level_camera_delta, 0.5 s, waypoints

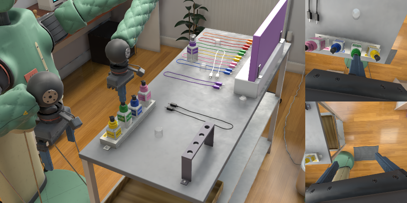R -288 712 782, 0 100 0, -32 0 -95, 110. L -153 840 1214, 0 100 0, -53 0 -85, 0. Base. Camera 998, -3 58 82, 100 4 0

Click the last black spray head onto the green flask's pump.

R498499501500500500500 L499496501500498500530 B500500500
